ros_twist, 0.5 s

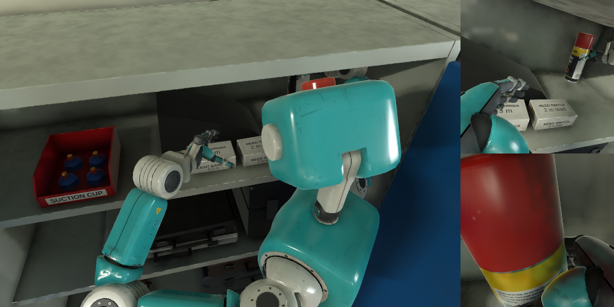R 263 -511 1674, 81 32 -49, 37 -93 1, 61, tips 9 -1 82, 13 70 81, 2 69 82, -9 68 80, -18 64 69. L 237 -70 1698, -59 -72 -37, -77 64 0, 63, tips 10 20 74, 14 -82 75, 3 -82 75, -8 -83 72, -19 -79 59. Camera -21 309 2080, 42 -64 -65, -84 -54 -1

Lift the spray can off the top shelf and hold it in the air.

right_twist: {linear: {x: -0.039, y: 0.098, z: 0.020}, angular: {x: 0.01, y: -0.01, z: 0.71}}
right_gripper: {position: 0.045}
right_thumb: {thumb_x: 0.000, thumb_y: 0.000, thumb_z: 0.000}
right_index: {index_x: 0.000, index_y: 0.002, index_z: 0.001}
right_middle: {middle_x: 0.002, middle_y: -0.001, middle_z: 0.000}
right_ring: {ring_x: 0.002, ring_y: -0.003, ring_z: 0.002}
right_little: {little_x: -0.002, little_y: -0.001, little_z: 0.002}
left_twist: {linear: {x: 0.002, y: -0.003, z: 0.000}, angular: {x: 0.00, y: 0.00, z: 0.00}}
left_gripper: {position: 0.063}
left_thumb: {thumb_x: 0.000, thumb_y: 0.000, thumb_z: 0.000}
left_index: {index_x: 0.000, index_y: 0.000, index_z: 0.000}
left_middle: {middle_x: 0.000, middle_y: 0.000, middle_z: 0.000}
left_ring: {ring_x: 0.000, ring_y: 0.000, ring_z: 0.000}
left_little: {little_x: 0.000, little_y: 0.000, little_z: 0.000}
